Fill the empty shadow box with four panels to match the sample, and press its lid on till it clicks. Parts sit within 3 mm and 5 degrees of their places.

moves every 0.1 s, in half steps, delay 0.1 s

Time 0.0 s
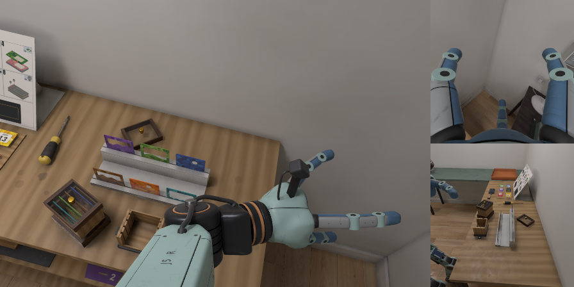C554 R562612305595512529526522406142t500418647i571541647m429541647e485549222

hold
B500502500
B501506500
B501512500
B501518500
B502524500
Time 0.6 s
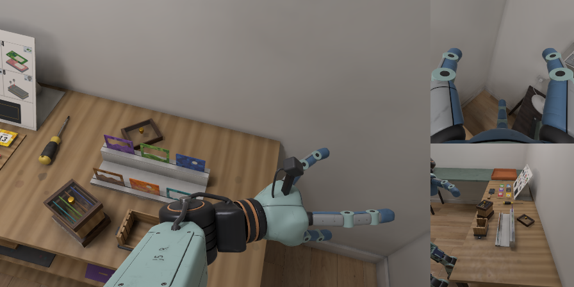C554 R559612306595512529526522406142t500418647i571541647m429541647e482549223

B503528501
B503531501
B503533500
B503535500
B503535500
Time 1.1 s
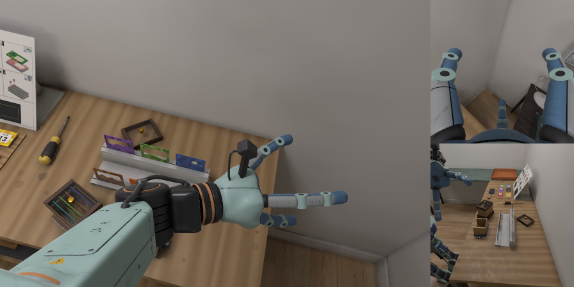C554 R543612313595512529526522406142t500418647i571541647m429541647e468549229

B503534501
B502532501
B502529500
B502525500
B502520500
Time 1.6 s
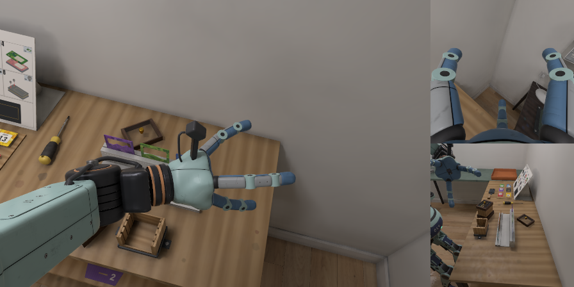C554 R526612319595512529526522406142t500418647i571541647m429541647e451549235

B502515500
B501509500
hold
hold
hold
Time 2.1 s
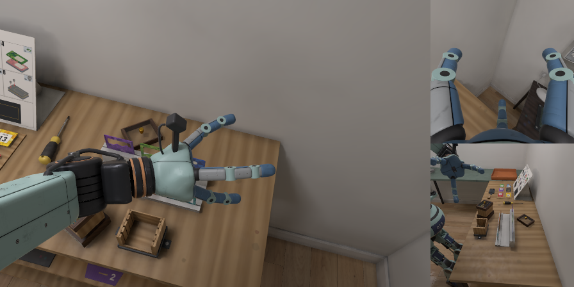C554 R521612321595512529526522406142t500418647i571541647m429541647e444549238

hold
hold
hold
hold
Rt500501500i499500500m501500500
R497502505506500503500t500512500i490494500m510494500
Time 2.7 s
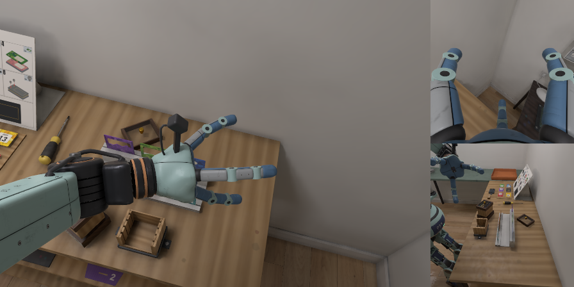C554 R521612321595512529526522406142t500418647i571541647m429541647e444549238

R495502511513500506500
R493504519521502509500t500511499i491495499m509495499
R489506526528502514500t500507499i491495499m509495499
R488508528531502518500t500506500i490495500m510495500
R488508528531502518500t500505500i490494500m510494500
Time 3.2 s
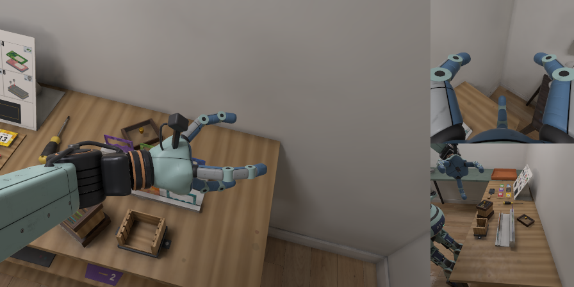C554 R519613326594515530522541411116t500433646i557533646m443533646e445550240

R488510528529504520500t500505500i489494500m511494500
R488508528530504524500t500507500i490494500m510494500
R490508528528504524500t500508500i490494500m510494500
R489508526526506525500t500509500i490494500m510494500
R489510526526506527500t500509500i490494500m510494500
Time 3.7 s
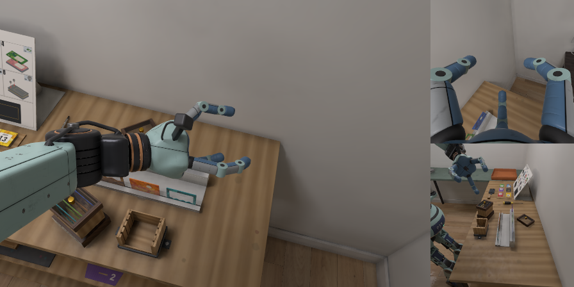C554 R516616333591525532507567426087t500443647i542524647m458524647e446550243

R489510526524506527500t500509500i490494500m510494500
R489510526524508527500t500508500i490494500m510494500
R489510526524510527500t500512500i490494500m510494500
R489510526522510527500t500512500i496497500m504497500
R489510526522510527500t500512500i496497500m504497500
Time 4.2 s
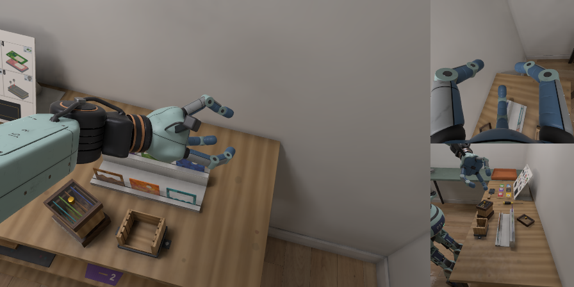C554 R513619341586540533483581444055t500458647i528516647m472516647e446550246

R489512526522512527500t500512500i497498500m503498500
R489512526522514527500t500505498i491495497m509495497
R491514523522514527500t500504500i498500500m502499500
R491514523520514526500t500506498i492496497m508496497
R489514526522516525500t500514496i485492493m515492493
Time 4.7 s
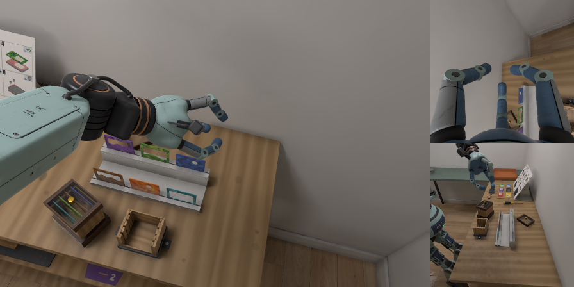C554 R510623348578554532456583465037t500470646i522513646m478512646e447551250

R489516526521518523500t500501500i499499500m501500500
R489518526523520523500t500497502i507504503m493504503
R489518526523520521500t500493503
R489518524525520519500
R489520524525520517500
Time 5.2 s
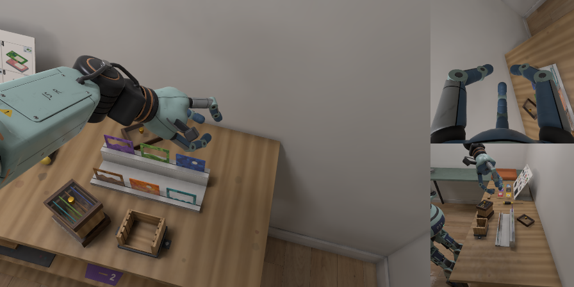C554 R507628355571563532436576493037t500473646i523513646m477513646e448552256

R489522524526520515500
R489522526526520515500
R491522523526522515500
R491524521524522515500
R491522521523522517500
